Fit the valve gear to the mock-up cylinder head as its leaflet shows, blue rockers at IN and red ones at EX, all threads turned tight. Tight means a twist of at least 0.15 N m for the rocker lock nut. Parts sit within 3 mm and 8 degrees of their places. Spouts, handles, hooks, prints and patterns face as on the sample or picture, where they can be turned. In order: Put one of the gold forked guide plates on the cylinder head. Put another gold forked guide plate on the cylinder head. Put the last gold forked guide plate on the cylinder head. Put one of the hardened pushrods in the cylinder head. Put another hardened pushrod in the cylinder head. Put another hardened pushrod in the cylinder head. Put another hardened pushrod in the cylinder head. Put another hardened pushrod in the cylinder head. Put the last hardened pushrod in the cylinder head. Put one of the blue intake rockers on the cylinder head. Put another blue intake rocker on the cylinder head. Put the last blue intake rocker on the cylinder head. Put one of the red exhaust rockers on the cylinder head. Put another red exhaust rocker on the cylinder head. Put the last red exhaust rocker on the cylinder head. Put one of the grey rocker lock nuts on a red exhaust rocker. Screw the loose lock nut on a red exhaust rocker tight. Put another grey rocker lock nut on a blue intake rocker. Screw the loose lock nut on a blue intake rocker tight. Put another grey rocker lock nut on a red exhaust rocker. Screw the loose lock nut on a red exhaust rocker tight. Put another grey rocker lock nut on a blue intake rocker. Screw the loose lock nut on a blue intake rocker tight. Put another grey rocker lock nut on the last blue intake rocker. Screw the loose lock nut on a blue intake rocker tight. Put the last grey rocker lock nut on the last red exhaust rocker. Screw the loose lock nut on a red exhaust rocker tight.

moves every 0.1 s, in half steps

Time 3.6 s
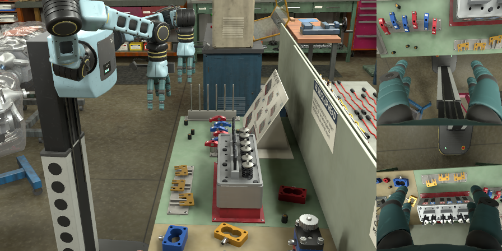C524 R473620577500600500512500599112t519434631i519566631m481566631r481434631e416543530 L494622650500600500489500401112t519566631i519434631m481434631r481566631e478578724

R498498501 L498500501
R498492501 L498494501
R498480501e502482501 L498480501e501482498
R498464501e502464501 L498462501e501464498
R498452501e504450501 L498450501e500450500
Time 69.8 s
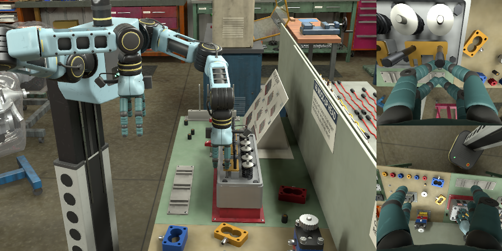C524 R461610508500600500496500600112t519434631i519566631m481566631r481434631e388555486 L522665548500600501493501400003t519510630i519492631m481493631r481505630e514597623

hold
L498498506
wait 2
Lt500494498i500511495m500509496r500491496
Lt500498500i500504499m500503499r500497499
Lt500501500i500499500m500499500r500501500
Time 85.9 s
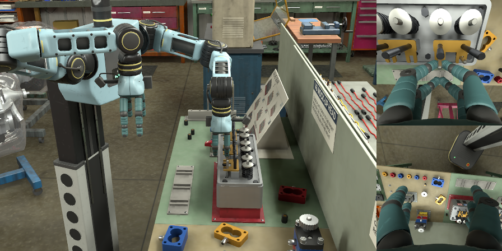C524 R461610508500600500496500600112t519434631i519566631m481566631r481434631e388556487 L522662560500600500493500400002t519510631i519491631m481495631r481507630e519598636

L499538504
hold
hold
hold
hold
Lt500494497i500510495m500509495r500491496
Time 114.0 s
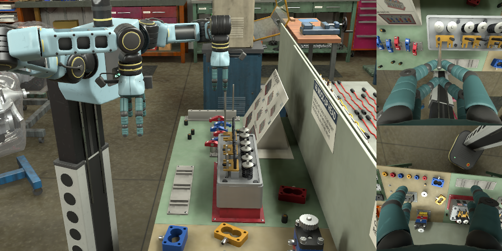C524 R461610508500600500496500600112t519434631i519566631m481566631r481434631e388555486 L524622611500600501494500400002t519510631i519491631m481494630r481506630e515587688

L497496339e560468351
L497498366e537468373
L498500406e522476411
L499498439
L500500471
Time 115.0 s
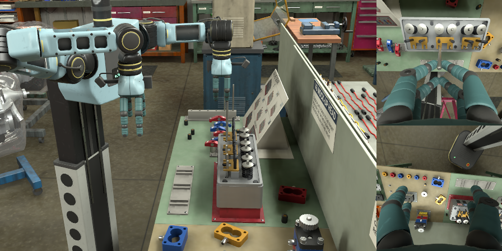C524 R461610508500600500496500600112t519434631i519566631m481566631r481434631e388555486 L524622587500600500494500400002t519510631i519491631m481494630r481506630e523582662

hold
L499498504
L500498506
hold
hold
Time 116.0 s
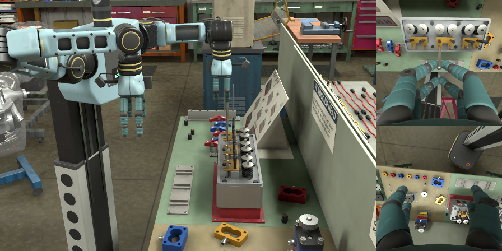C524 R461610508500600500496500600112t519434631i519566631m481566631r481434631e388555486 L524623588500600500494500400002t519510631i519491631m481494630r481506630e523582663

L496536507
L496550505
L497558503
L497568503
L499574502
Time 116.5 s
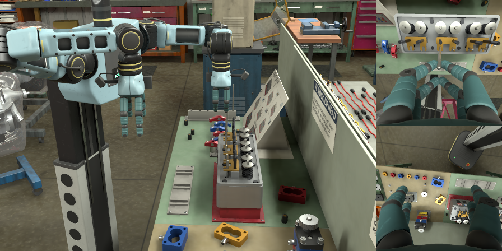C524 R461610508500600500496500600112t519434631i519566631m481566631r481434631e388555486 L524634588500600500494500400002t519510631i519491631m481494630r481506630e523587664

L500588500
L501602498
L501612498
L498614499
L498604501
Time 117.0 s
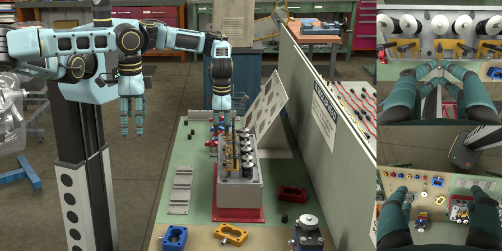C524 R461610508500600500496500600112t519434631i519566631m481566631r481434631e388555486 L524655588500600500493500400002t519510631i519491631m481494630r481506630e522595664

L497588503
L497562503
L497538503
hold
hold
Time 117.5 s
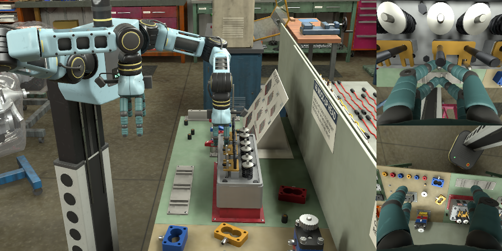C524 R461610508500600500496500600112t519434631i519566631m481566631r481434631e388556486 L524665588500600500494500400002t519510631i519491631m481494630r481506630e521600664

hold
hold
Lt500492497i500513494m500509495r500490495
Lt500497499i500506498m500504498r500496498
Lt500501500i500499500m500499500r500501500
Lt500503500i500497500m500498500r500503500
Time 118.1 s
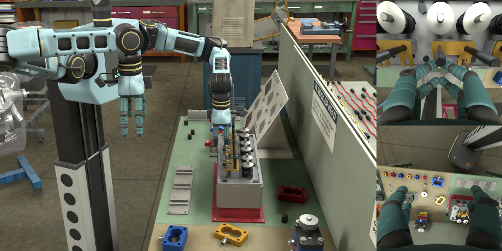C524 R461610508500600500496500600112t519434631i519566631m481566631r481434631e388555486 L524665588500600500493500400004t519511631i519490632m481493630r481507630e521600664

Lt500504500i500495500m500496500r500504500
Lt500508500i500492499m500491500r500509500
Lt500506500m500491501r500509501
Lt500503500i500496500m500493501
Li500499500r500504500
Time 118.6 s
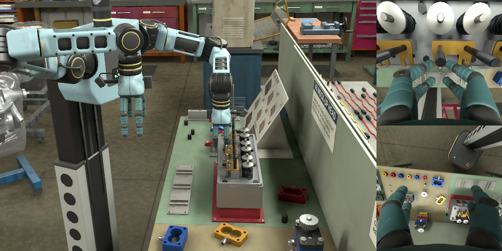C524 R461610508500600500496500600112t519434631i519566631m481566631r481434631e388555486 L524665588500600500493500400020t519518631i519482631m481484631r481516631e521600664

Lm500498500
Lr500501500
Lm500499500
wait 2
L499486502
L499472504
L498448514
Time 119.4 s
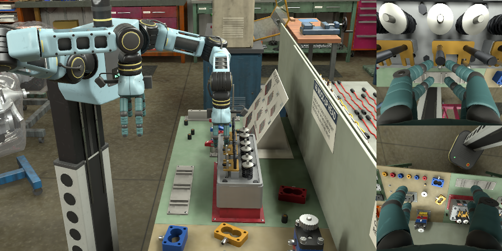C524 R461610508500600500496500600112t519434631i519566631m481566631r481434631e388555486 L524664588500600500493500400020t519518631i519482631m481482631r481518631e521600664

L495434530
L493438569
L487456609
L484476647
L483492674502500501500
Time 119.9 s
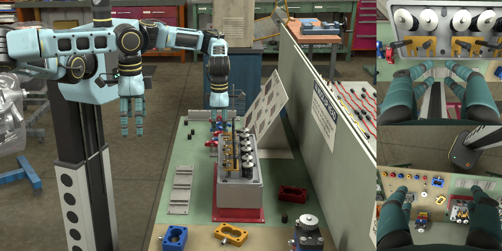C524 R461610508500600500496500600112t519434631i519566631m481566631r481434631e388556486 L523654601501600499494499400020t519518631i519482631m481482631r481518631e518594679

L485500687
L486504694
L489506695
L492506693
L494506694
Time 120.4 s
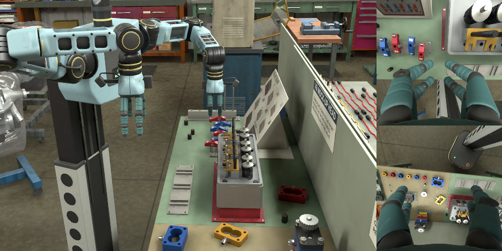C524 R461610508500600500496500600112t519434631i519566631m481566631r481434631e388556486 L521654639501600499494499400020t519518631i519482631m481482631r481518631e495587710

L498504693e342446579
L502504694e347454555
L506504693
L508506694
L512504695
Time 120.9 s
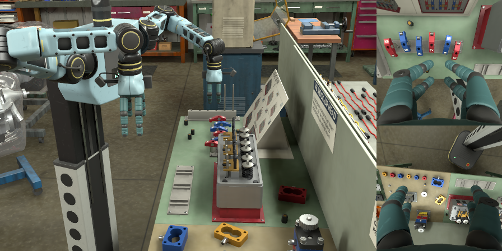C524 R461610508500600500496500600112t519434631i519566631m481566631r481434631e388555487 L523655677500600499493499400020t519518631i519482631m481482631r481518631e466577722

L517504694e428480504
L519504693e454492501
L523504692e475500501
L526506691e498510501
L528506689
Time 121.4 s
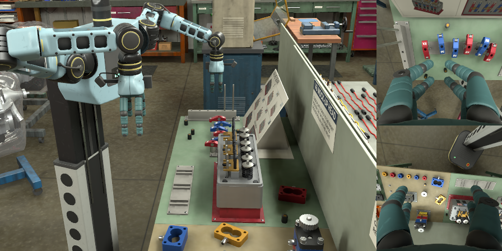C524 R461610508500600500496500600112t519434631i519566631m481566631r481434631e388555487 L527656715500600499493499400020t519518631i519482631m481482631r481518631e456575723

L531504682
L530504661
L526502634
L520502597
L513500564
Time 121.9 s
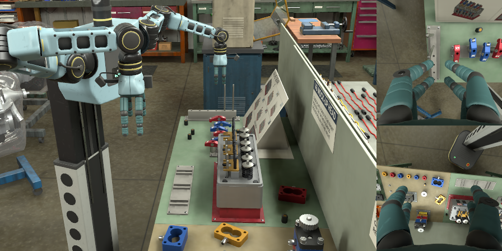C524 R461610508500600500496500600112t519434631i519566631m481566631r481434631e388555486 L533657745500600499494499400020t519518631i519482631m481482631r481518631e464578723

hold
L502500513
hold
hold
L498498499
hold
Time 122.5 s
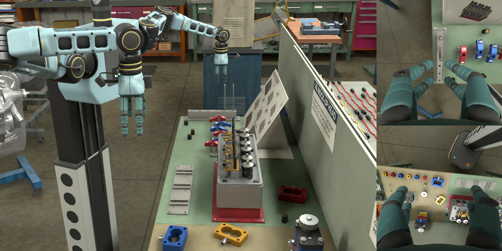C524 R461610508500600500496500600112t519434631i519566631m481566631r481434631e388555487 L534658750500600500493500400020t519518631i519482631m481482631r481518631e466578722

hold
hold
L497498497
hold
L497498497
L497498497
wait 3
L498506499
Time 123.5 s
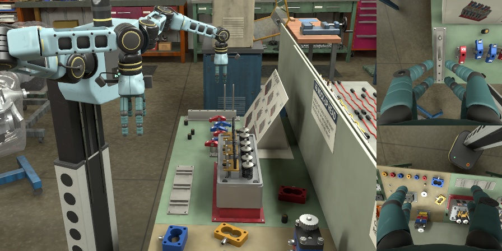C524 R461610508500600500496500600112t519434631i519566631m481566631r481434631e388555487 L534658749500600500494500400020t519518631i519482631m481482631r481518631e466578722

L498516499
L498534499
L499546498
L499546498
L498536499500500500500
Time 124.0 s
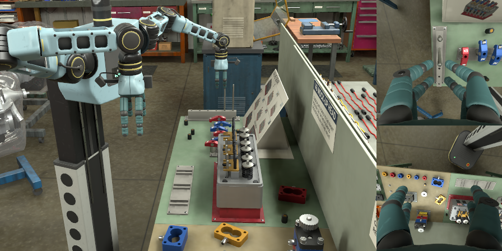C524 R461610508500600500496500600112t519434631i519566631m481566631r481434631e388555487 L534665749500600500494500400020t519518631i519482631m481482631r481518631e469579722

L498520499
hold
hold
hold
L496498499t500495500i500505500m500505500r500495500
hold
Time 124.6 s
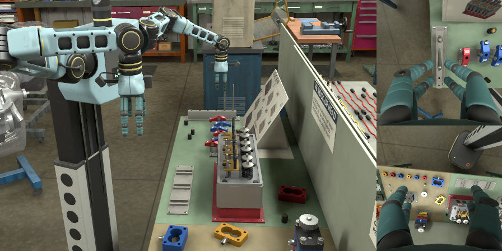C524 R461610508500600500496500600112t519434631i519566631m481566631r481434631e388555487 L534667749500600500493500400015t519515631i519484631m481484631r481516631e470580722

Lt500495500i500505500m500505500r500495500
Lt500495500i500505500m500505500r500495500
Lt500495500i500505500m500505500r500495500
Lt500495500i500505500m500505500r500495500
Lt500499500i500501500m500505500r500495500
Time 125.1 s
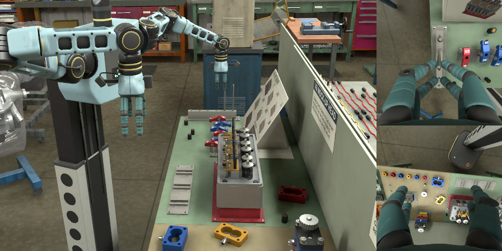C524 R461610508500600500496500600112t519434631i519566631m481566631r481434631e388555487 L534667749500600500494500400004t519510632i519489632m481491631r481509631e470580722

Lm500505500r500495500
Lt500496499i500506498m500503499r500497499
Lt500492497i500511496m500507496r500493496
Lt500490495i500515493m500511493r500489493
Lt500490495i500515493m500511494r500489494
Lt500491496
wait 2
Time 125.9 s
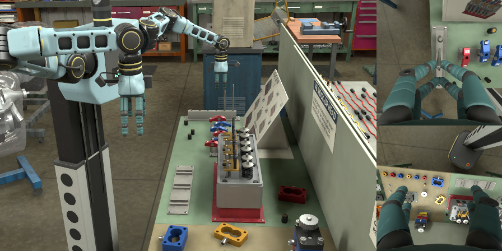C524 R461610508500600500496500600112t519434631i519566631m481566631r481434631e388555487 L534667749500600500494500400002t519508631i519490631m481494630r481506630e470580722

L498482499e491506504
L498466499e485498502
L498440499e478494504
L497424497e478486504
L496422499e478490504
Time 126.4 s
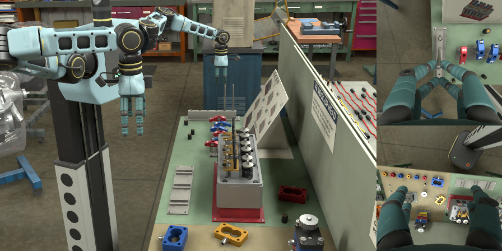C524 R461610508500600500496500600112t519434631i519566631m481566631r481434631e388555487 L534658749500600500493500400002t519508631i519490631m481494630r481506630e467579722

L497434497
L496458499
L498478499
hold
hold
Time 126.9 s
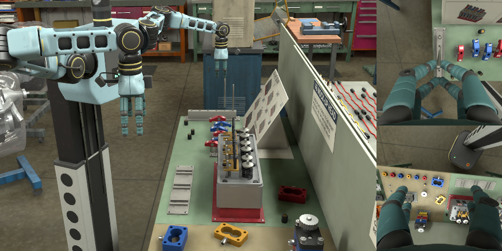C524 R461610508500600500496500600112t519434631i519566631m481566631r481434631e388555487 L534651749500600500494500400002t519508631i519490631m481494630r481506630e464578723

hold
hold
L492494479
L486488456
L477476414
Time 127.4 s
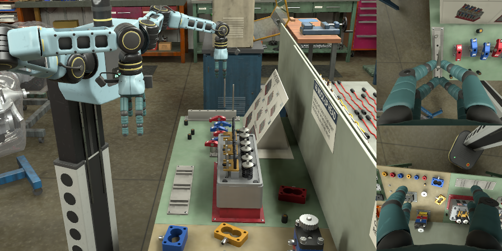C524 R461610508500600500496500600112t519434631i519566631m481566631r481434631e388555487 L533651746500600500494500400002t519508631i519490631m481494630r481506630e463577723

L471466377e441482502
L463460346
L463456327
L463456319
L466456315e486492498
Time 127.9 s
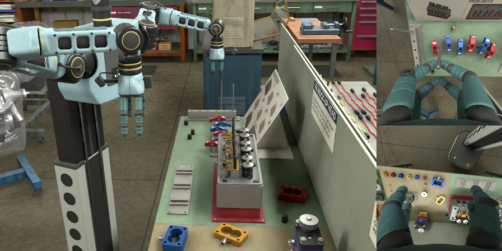C524 R461610508500600500496500600112t519434631i519566631m481566631r481434631e388555487 L527643715501600501493501400002t519508631i519490631m481494630r481506630e453573723

L470456314e511502499
L474456316e531508501
L479456315e558510500
L481456313e586520498
L486456313
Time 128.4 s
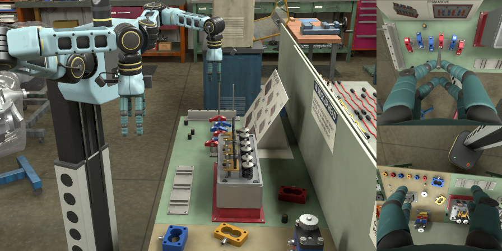C524 R461610508500600500496500600112t519434631i519566631m481566631r481434631e388555487 L523634678500600501494501400002t519508631i519490631m481494630r481506630e459574723

L489456314498500501500
L494456313
L498456314
L500456313
L505458312
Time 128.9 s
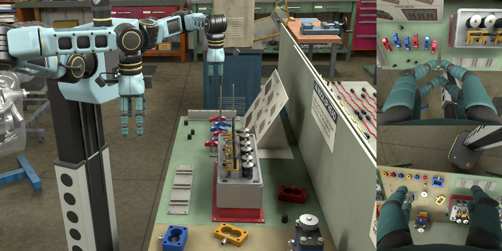C524 R461610508500600500496500600112t519434631i519566631m481566631r481434631e388555487 L522626642500600501493501400002t519508631i519490631m481494630r481506630e490581714

L508466315
L511474320e635522341
L509484338e604512349
L508492363e573504369
L505498404e545496409
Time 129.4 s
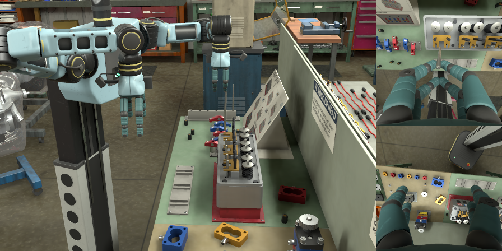C524 R461610508500600500496500600112t519434631i519566631m481566631r481434631e388555486 L525622609499600501494501400002t519508631i519490631m481494630r481506630e517586685

L503498438e525492441
L503500470e512492472
L501498488
hold
hold
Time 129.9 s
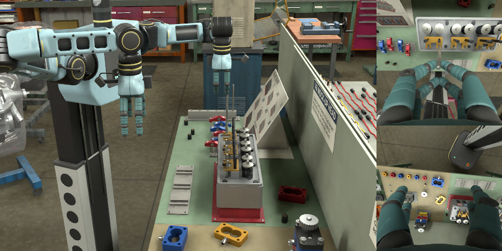C524 R461610508500600500496500600112t519434631i519566631m481566631r481434631e388556487 L525622603500600500494500400002t519508631i519490631m481494630r481506630e520585677

hold
hold
hold
L499500504
hold
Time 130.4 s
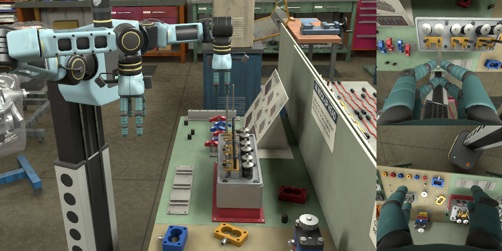C524 R461610508500600500496500600112t519434631i519566631m481566631r481434631e388556487 L525622603500600500493500400002t519508631i519490631m481494630r481506630e520585677

hold
hold
hold
Re503488497 L498504506e499492504
L498510508
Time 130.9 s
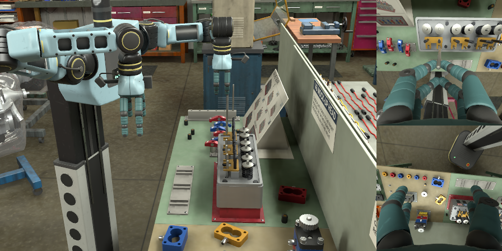C524 R461610508500600500496500600112t519434631i519566631m481566631r481434631e388556487 L525622603500600500494500400002t519508631i519490631m481494630r481506630e520585678

L498522508
L497538510
L498550508
L498560506
L498566501
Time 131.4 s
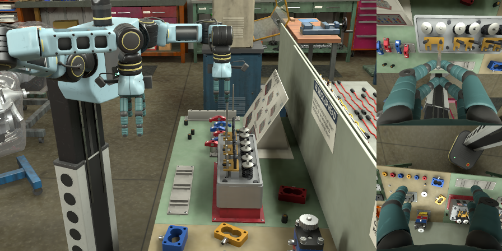C524 R461610508500600500496500600112t519434631i519566631m481566631r481434631e388555486 L525631604500600500494500400002t519508631i519490631m481494630r481506630e519587680

L498574499
L497588497
L497602497
L497612497
L497612497
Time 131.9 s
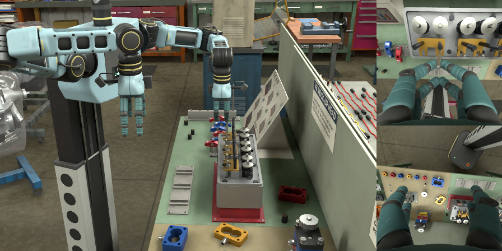C524 R461610508500600500496500600112t519434631i519566631m481566631r481434631e388555486 L525650604499600500494500400002t519508631i519490631m481494630r481506630e518593680

L496602499
L498586501
L498562501
L498538501
L498518501
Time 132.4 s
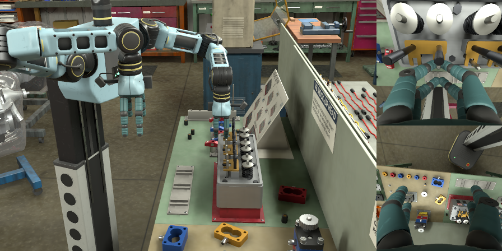C524 R461610508500600500496500600112t519434631i519566631m481566631r481434631e388555486 L525665603500600500494500400002t519508631i519490631m481494630r481506630e517600679

hold
hold
hold
Lt500494498i500512495m500508497r500492497
Lt500498499i500504498m500503499r500497499
Lt500501500i500499500m500499500r500501500
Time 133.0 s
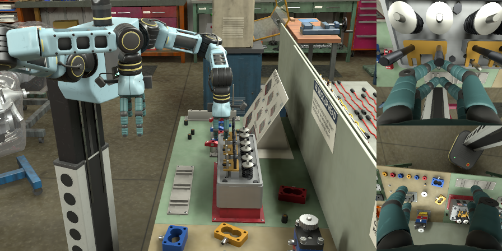C524 R461610508500600500496500600112t519434631i519566631m481566631r481434631e388555486 L525665603500600500493500400004t519509631i519489631m481494630r481506630e517600679

Lt500503500i500497500m500497500r500503500
Lt500505500i500495500m500495500r500505500
Lt500509499i500491499m500491500r500509500
Lt500507500i500495500m500491501
Lt500504500r500506501
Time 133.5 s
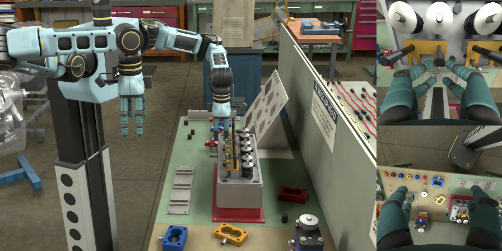C524 R461610508500600500496500600112t519434631i519566631m481566631r481434631e388555486 L525665603500600500493500400020t519518631i519482631m481485631r481515631e517600679

hold
Lr500502500
Lm500499500
Lr500501500
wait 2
L499486502
L499472504
L499448512
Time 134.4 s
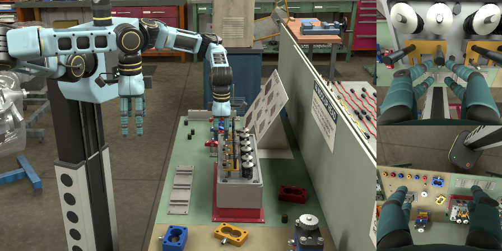C524 R461610508500600500496500600112t519434631i519566631m481566631r481434631e388555486 L525664603500600500493500400020t519518631i519482631m481482631r481518631e517599679

L496434528
L495440567
L492456608
L493478648
L493492675
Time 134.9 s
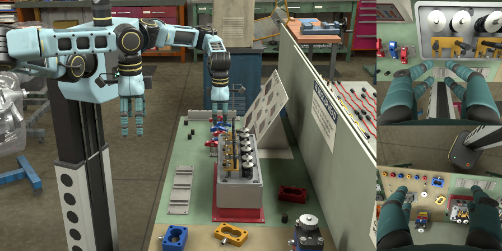C524 R461610508500600500496500600112t519434631i519566631m481566631r481434631e388555486 L525654617500600500493500400020t519518631i519482631m481482631r481518631e511593693

L497500689
L498504693
L503506692
L507506692e361438576
L511506691e370446554
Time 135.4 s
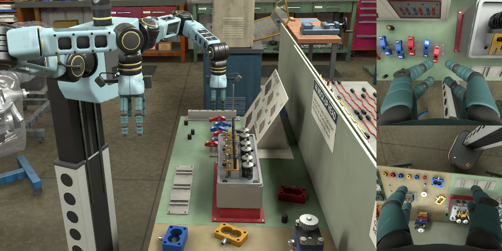C524 R461610508500600500496500600112t519434631i519566631m481566631r481434631e388555486 L526654654500600499493499400020t519518631i519482631m481482631r481518631e485581717

L515504692e383456537
L519504693e404464522
L523504692e421472515
L528506691e450482506
L533506689e470492504
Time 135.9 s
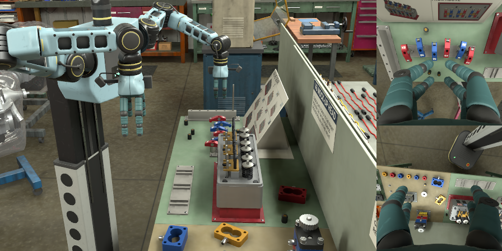C524 R461610508500600500496500600112t519434631i519566631m481566631r481434631e388555486 L530656692500600499493499400020t519518631i519482631m481482631r481518631e465574722

L537506690e491502502
L540504686
L543504683
L545504675
L542504656
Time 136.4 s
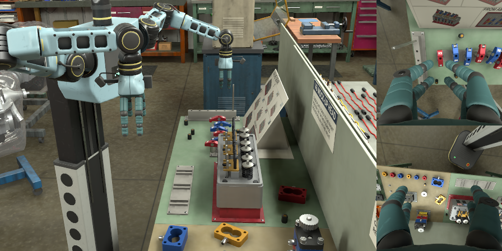C524 R461610508500600500496500600112t519434631i519566631m481566631r481434631e388555486 L538657729499600499494499400020t519518631i519482631m481482631r481518631e467575722

L537504630
L528502591
L519502557
L510500530
hold
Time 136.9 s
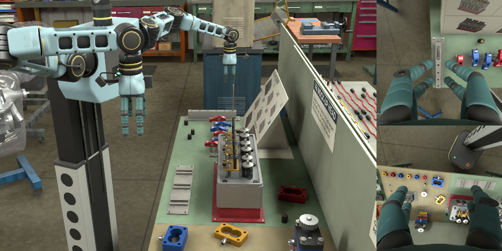C524 R462610508500600500496500600112t519434631i519566631m481566631r481434631e388555486 L544658748500600499494499400020t519518631i519482631m481482631r481518631e477579720

hold
L499498498
hold
hold
L499506498
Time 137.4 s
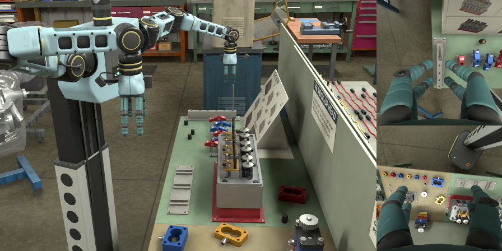C524 R461610508500600500496500600112t519434631i519566631m481566631r481434631e388555486 L545658749500600500493500400020t519518631i519482631m481482631r481518631e478579720

L499518498
L499536498
L497548497
L496546499
L497534497
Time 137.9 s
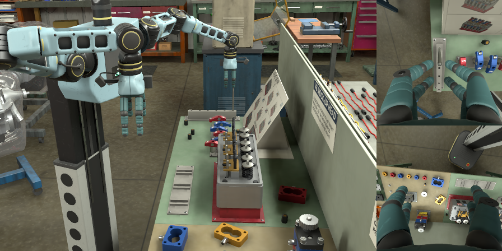C524 R461610508500600500496500600112t519434631i519566631m481566631r481434631e388555486 L545664748500600500494500400020t519518631i519482631m481482631r481518631e480581719

L498520499
hold
hold
L496498499
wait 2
Lt500495500i500506500m500505500r500495500
